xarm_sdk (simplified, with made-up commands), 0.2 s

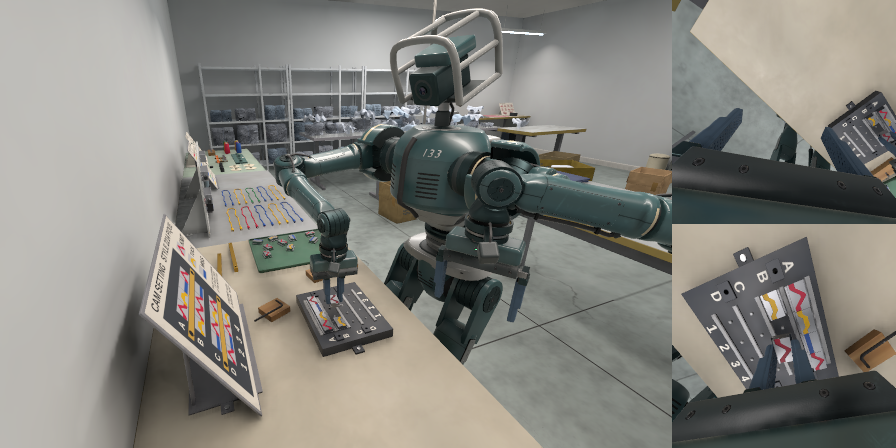R 379 16 72, 0 -1 -100, 95 -30 0, 21. L 297 349 232, 0 0 -100, 39 -92 0, 110. Base. Camera 752 633 574, -49 -79 -38, -85 53 0
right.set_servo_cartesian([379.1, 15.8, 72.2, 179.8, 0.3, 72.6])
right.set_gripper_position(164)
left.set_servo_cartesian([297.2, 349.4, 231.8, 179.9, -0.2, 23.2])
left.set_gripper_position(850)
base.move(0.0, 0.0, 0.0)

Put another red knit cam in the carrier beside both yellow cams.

right.set_servo_cartesian([386.2, 30.0, 67.7, 179.9, -0.2, 79.0])
right.set_gripper_position(95)
left.set_servo_cartesian([297.2, 349.2, 232.3, 179.9, -0.2, 23.2])
base.move(-0.2, 0.0, 0.0)
